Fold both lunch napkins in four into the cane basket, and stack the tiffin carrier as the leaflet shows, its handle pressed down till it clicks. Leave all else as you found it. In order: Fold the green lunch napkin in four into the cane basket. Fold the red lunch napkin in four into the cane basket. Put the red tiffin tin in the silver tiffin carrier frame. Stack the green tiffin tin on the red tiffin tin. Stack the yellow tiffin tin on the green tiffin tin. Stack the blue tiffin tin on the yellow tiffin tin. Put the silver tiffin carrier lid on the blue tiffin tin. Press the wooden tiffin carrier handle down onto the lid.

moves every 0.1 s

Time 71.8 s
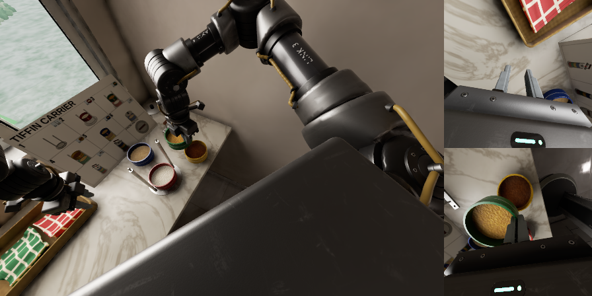C558 R465621336499600500582501443002e517526354 L382634282500600500469500595030e351535238

R534488455500482500500e510485500
R525497450500481500500e494492495
R511506447500481499500e476500490
R492515448499483499500e459512483
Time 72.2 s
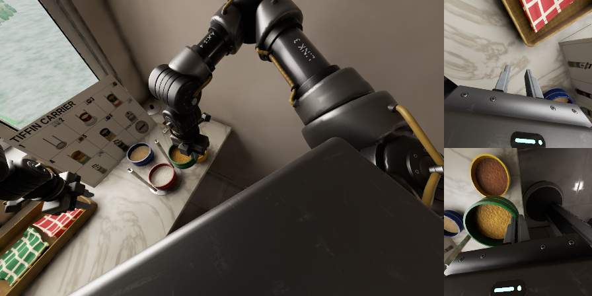C558 R473621316500600501594501466002e514522353 L382634282500600500469500595030e351535238

R477521453499486500500e453518480
R473520463500489500500e456518478
R478516472500492500500e467515482
R488508485500495501500e482507488
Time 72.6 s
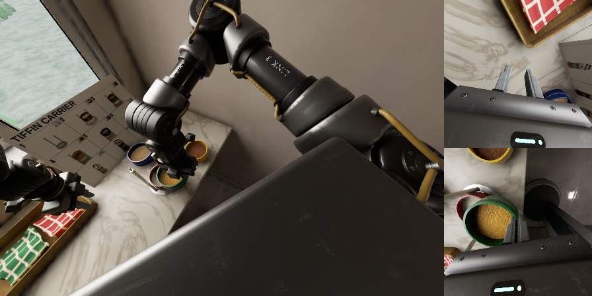C558 R464629302501600500598499480002e498529344 L382634282500600500469500595030e352536238

R497503494
hold
hold
hold
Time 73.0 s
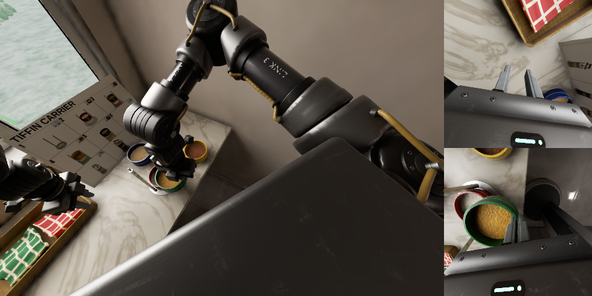C558 R463630301500600500598500481002e496530343 L382634282500600500469500595030e351536238

hold
R489501505
R479503511
R473504514
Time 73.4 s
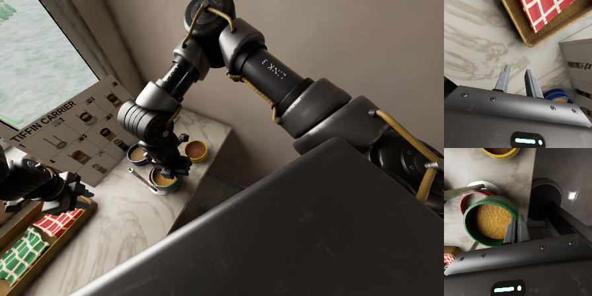C558 R458631304500600500598500481002e495531343 L382634282500600500469500595030e351536238

R472504515
R473506513
R478508511
R488511506
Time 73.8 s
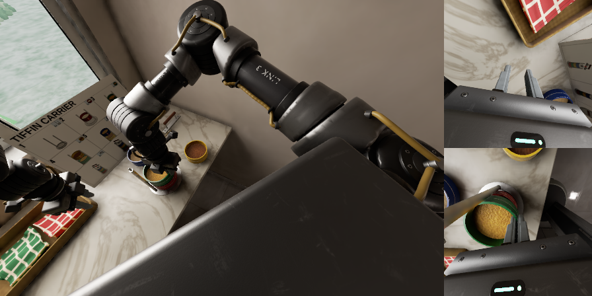C558 R448634309500600500598500481002e492534341 L382634282500600500469500595030e352536238

R496513503500500501520
R500510500
R500504500
hold
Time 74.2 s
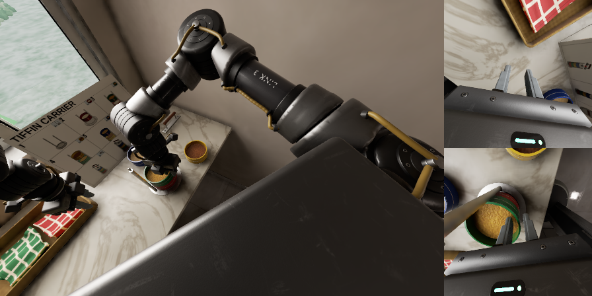C558 R447637309499600499598500481022e491537340 L382634282500600500469500595030e351536238

hold
hold
hold
R502487500500501500506
R506476499500503500500
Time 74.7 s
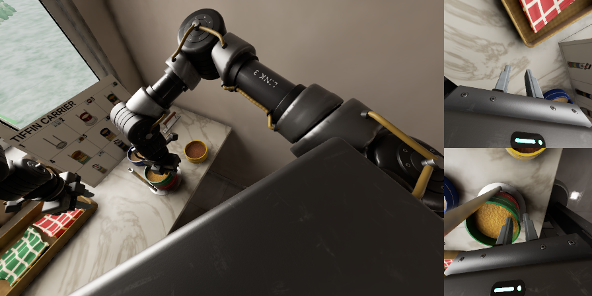C558 R448636309500600500598500481024e491536341 L382634282500600500469500595030e352536238

R516476498500510500500
R526486499500516500500e516488510
R529494503500519500500
R526498508500519499500
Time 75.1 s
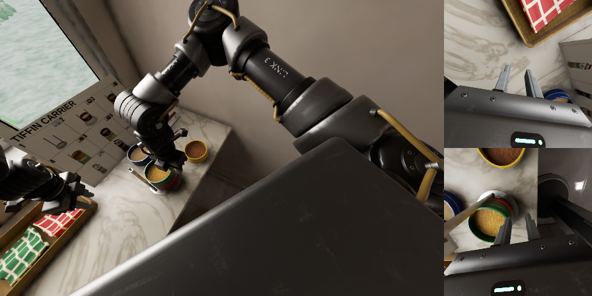C558 R456628309499600500593501462028e498530345 L382634282500600500469500595030e351536238

R521502513500519499500
R516504517500519500500
R514506521500520500500
R513508523500520499500
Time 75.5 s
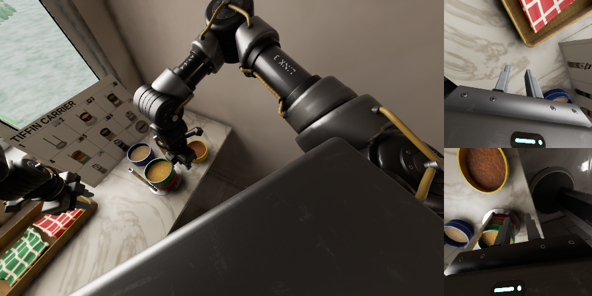C558 R464630316499600500579501438028e506532350 L382634282500600500469500595030e352535238

R513510524500519499500
R511510524500519500500
R511512523500519500500
R512513522500519500500
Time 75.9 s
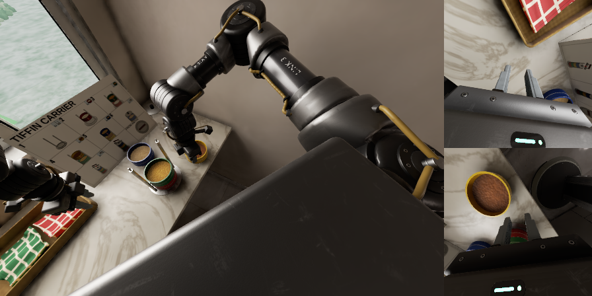C558 R468634326500600500559500419028e514536355 L382634282500600500469500595030e351535238

R512512519500516500500
R510510515500513500500e513506506
R505506508500507500500
hold
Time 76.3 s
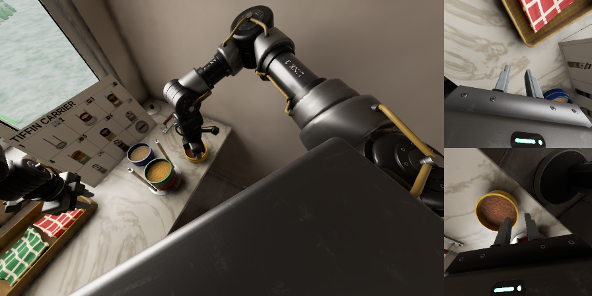C558 R472638332500600500543500409028e519540358 L382634282500600500469500595030e351536238

hold
hold
R501513500
R503526501
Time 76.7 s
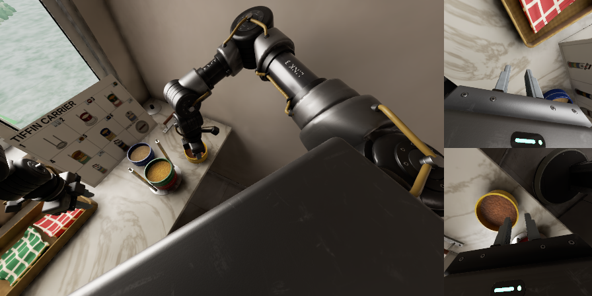C558 R472640332500600500543500410028e519541358 L382634282500600500469500595030e352536238

R503531501
R501525501
R500516500
hold
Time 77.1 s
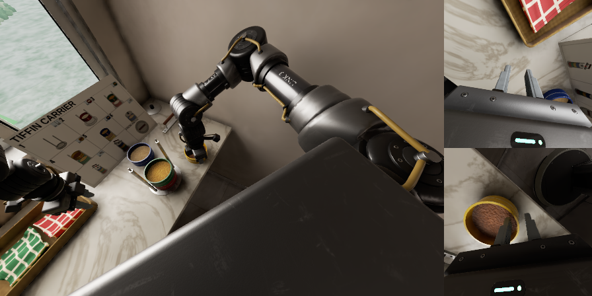C558 R473651332500600500543500410028e518549357 L382634282500600500469500595030e351536238

hold
R500499500501501500472
R500500500
R500501500500500500500
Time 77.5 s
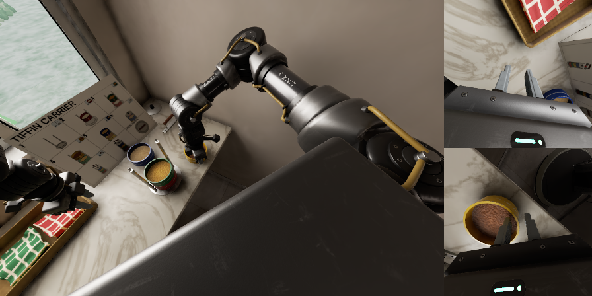C558 R473651332500600501542501409028e518549358 L382634282500600500469500595030e351536238

hold
hold
hold
hold
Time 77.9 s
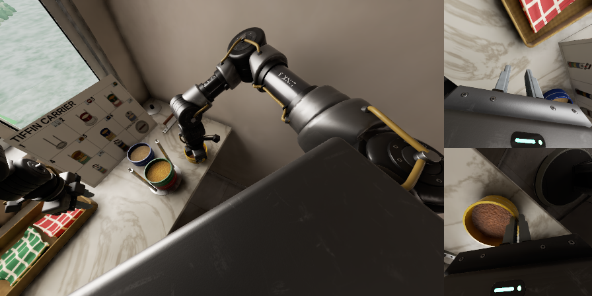C558 R473651332500600500542500409004e518550358 L382634282500600500469500595030e351536238

hold
hold
hold
R501486497500499500500
R501473493500496500500e501476501
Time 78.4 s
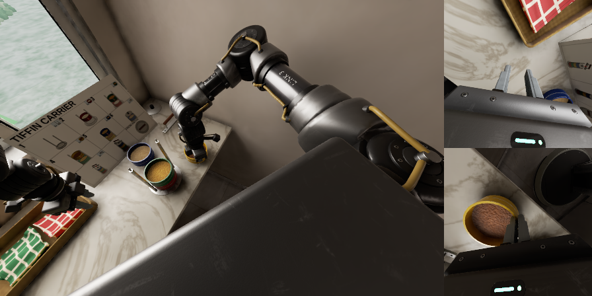C558 R473647331500600500543500410004e518548357 L382634282500600500469500595030e352536238

R503463485500491500500e496468497
R505462475500485500500
R506461471501482500500
R506464471500481500500
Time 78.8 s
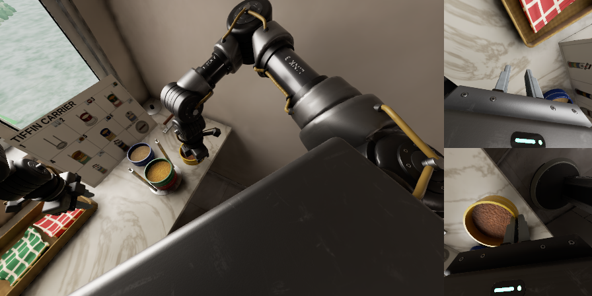C558 R475632322500600501561501421004e517536356 L382634282500600500469500595030e351536238

R504469474500481500500
R502472477500481500500
R498477479500481500500
R494480481500481500500
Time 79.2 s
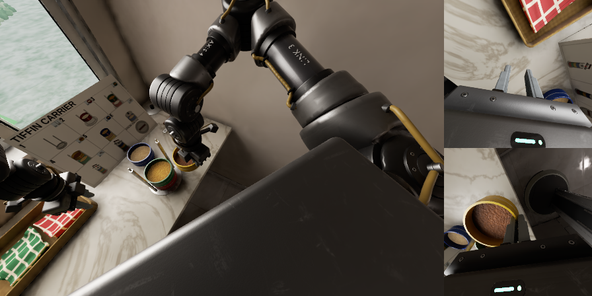C558 R475622312500600500581500441004e513526353 L382634282500600500469500595030e351536238

R490486482500481500500
R486491483500481500500
R482495483500482500500e478494485
R479497482500482501500e477495484
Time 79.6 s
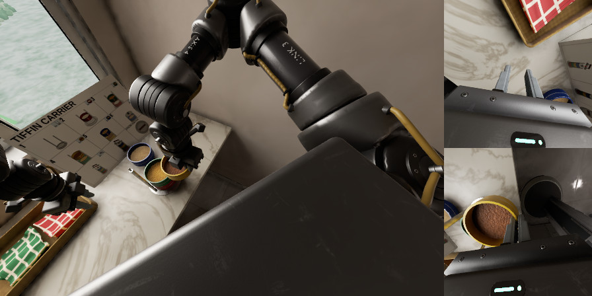C558 R469618305501600500593500464004e505522348 L382634282500600500469500595030e351536238

R481499484500484501500e479497484
R485500487500488501500
R491500493500493500500
R497500498
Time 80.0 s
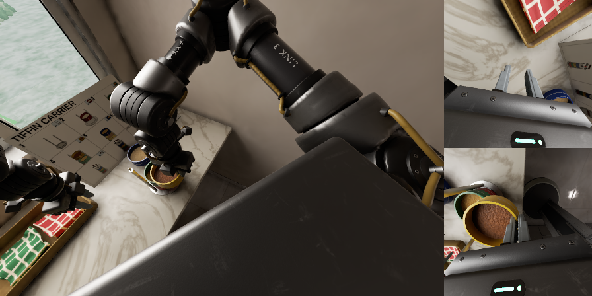C558 R464618301501600500598500479004e499522343 L382634282500600500469500595030e352536238

R501500500500500501500
hold
hold
R489501505
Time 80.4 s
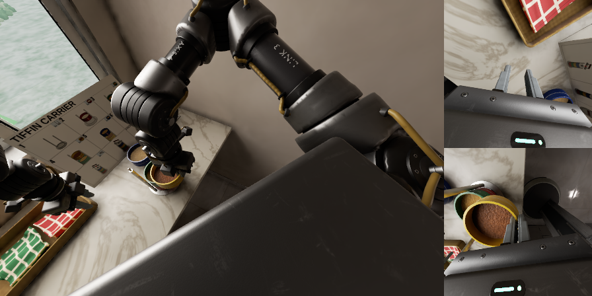C558 R463618301500600500598500478004e498522343 L382634282500600500469500595030e351536238

R479503510
R472504514
R471504515
R473506514
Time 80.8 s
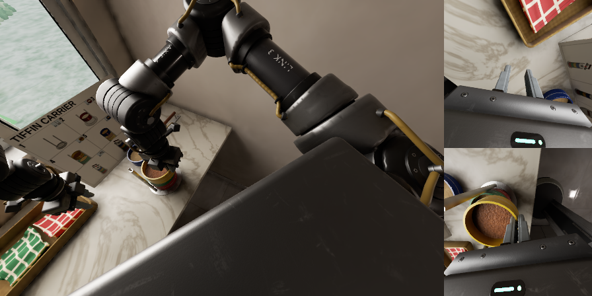C558 R452620306500600500598500478004e496524341 L382634282500600500469500595030e352536238

R478508511
R487511506
R496513502501500500518
R500510500
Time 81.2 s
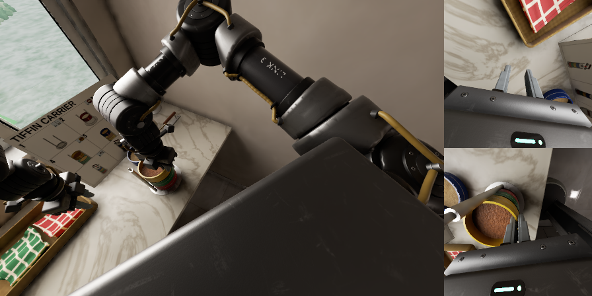C558 R448625309501600500598500478010e492528340 L382634282500600500469500595030e352536238

hold
R501501500
hold
hold
R500500500
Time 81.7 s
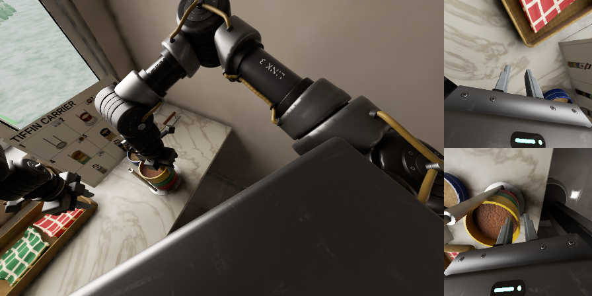C558 R448626309500600501598500478022e492529340 L382634282500600500469500595030e351536238

hold
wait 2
R501486501500501500506
R504473504500502500500
R513464513500508500500e522472509
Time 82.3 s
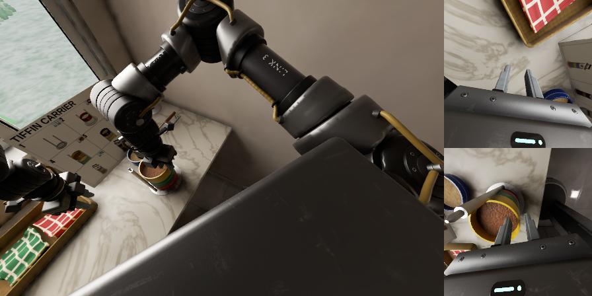C558 R448621310500600501597500477028e494525340 L382634282500600500469500595030e352536238

R522463522499515500500e532471514
R525465530500519500500
R523468534500519500500
R520470536500520500500
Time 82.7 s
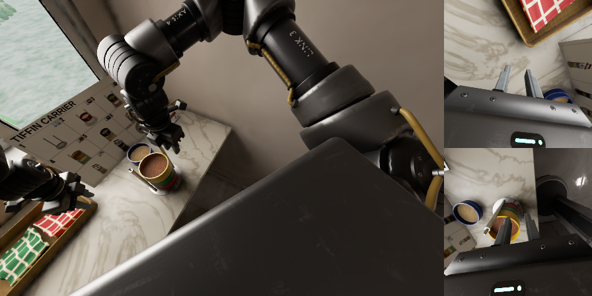C558 R457606321500600501589501454028e508515347 L382634282500600500469500595030e351536238

R516471535500519500500e532474505
R513471535500519500500e528472500
R512472534500519499500
R510476529500517499500
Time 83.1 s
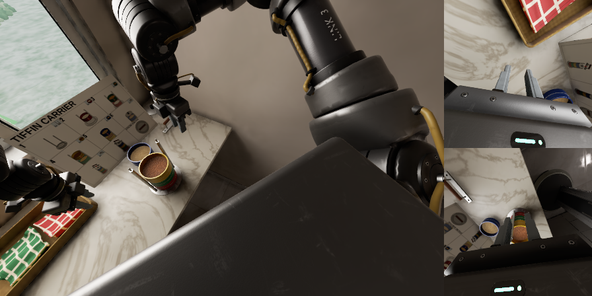C558 R463594335500600500573500432028e521505348 L382634282500600500469500595030e351536238

R507482523500513500500
R504490513500507500500
hold
hold
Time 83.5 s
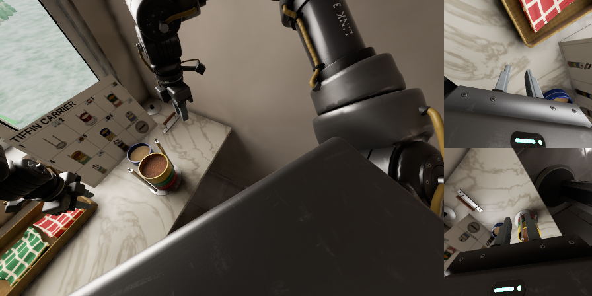C558 R465589341500600500564500423028e524503348 L382634282500600500469500595030e351536238

hold
R500500500
B500500501
B500500507
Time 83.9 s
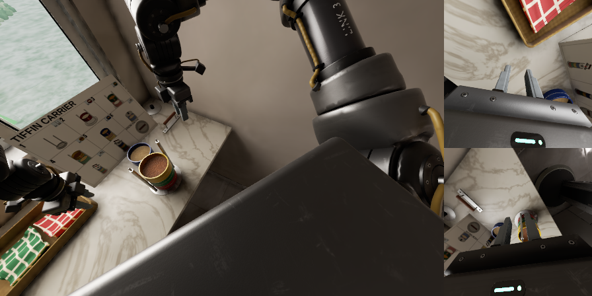C558 R465589342500600500564500423028e524503349 L382634282500600500469500595030e351536238

B500500519
B500500534
R498499498 L498500498 B500500547
R497499498 L498500497 B500500557
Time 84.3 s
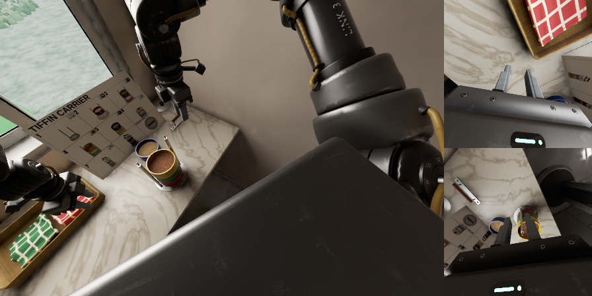C558 R465589341500600500564500423028e524503348 L382634282500600500469500595030e351536238

B500500567
R499500499 L500500499 B500500573
L500500499 B500500577
B500500579
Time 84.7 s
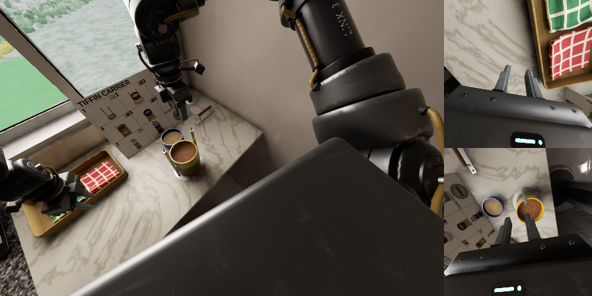C558 R465589341500600500564500423028e524503348 L382634281500600500469500595030e351536238

B500500577
B500500573
B500500565
B500500556
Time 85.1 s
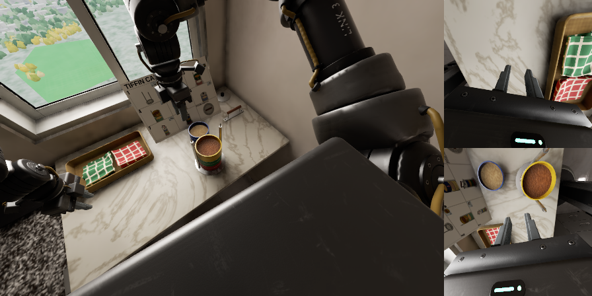C558 R465589341500600500564500423028e524503349 L382634281500600500469500595030e352536238

B500500544
L502499502 B500500532
R502500501 B500500518
hold
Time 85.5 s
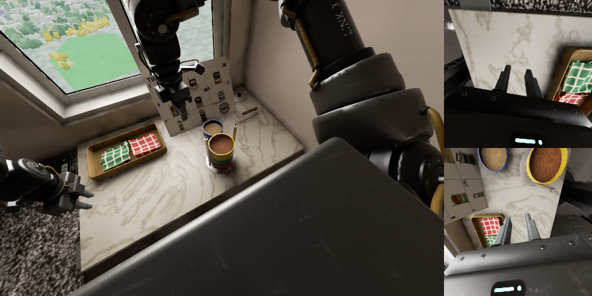C558 R465589341500600500564500423028e524503349 L382634282500600500469500595030e352536238

R503500501 L501500501
hold
hold
L500500500
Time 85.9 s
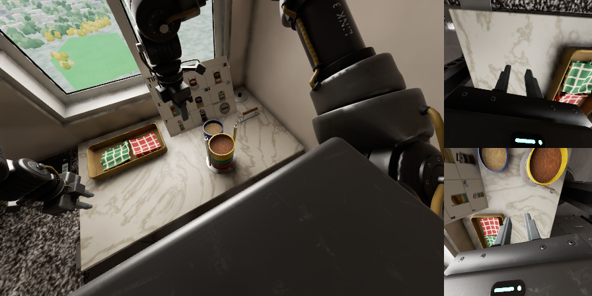C558 R465589341500600500564500423028e524503348 L382634282500600500469500595030e351536238

hold
hold
hold
R505509509500505500500e503499500
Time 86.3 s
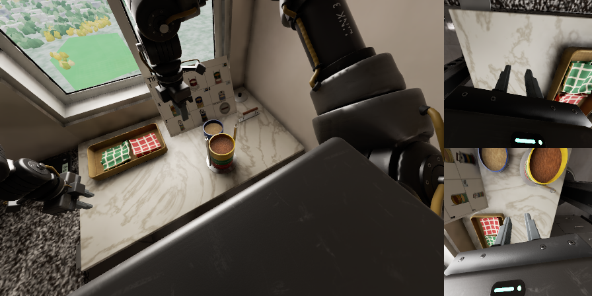C558 R465589341500600500564500423028e525503349 L382634282500600500469500595030e352536238

R510518518500510500500e507503504
R514526526500515500500e511513511
R516530531500517500500
R517533533500519500500
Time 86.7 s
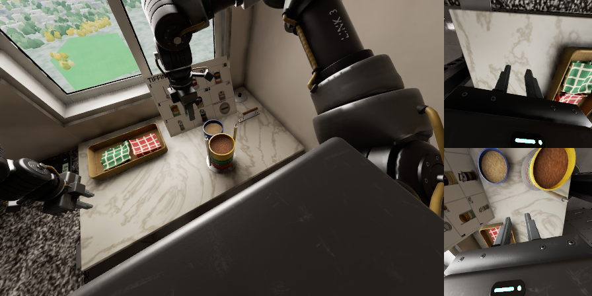C558 R470599351500600500549500413028e528508352 L382634282500600500469500595030e351536238

R517533534500519500500
R518533533500519500500
R518533533500519500500
R517532533501519501500
